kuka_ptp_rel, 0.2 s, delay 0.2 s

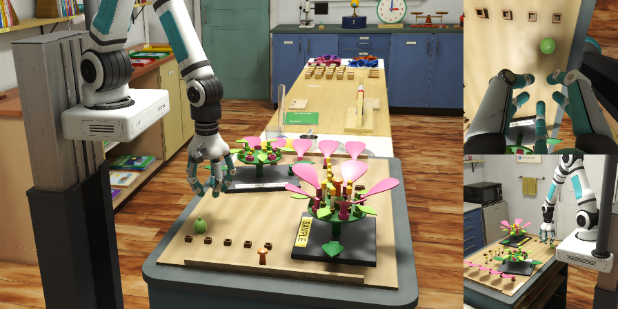R joints 27 20 132 2 27 -157, 404 -170 100, 1 1 -100, -63 78 0, 45, tips 0 -31 147, 29 -10 146, 18 24 147, -18 25 146, -28 -9 146. Torso joints 786. Base. Camera 770 -1396 634, -23 92 -33, 97 23 -3

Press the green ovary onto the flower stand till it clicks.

PTP_REL {A1 2.43, A2 2.13, A3 -1.88, A4 0.13, A5 0.10, A6 -1.96}
GRIP(45.2)
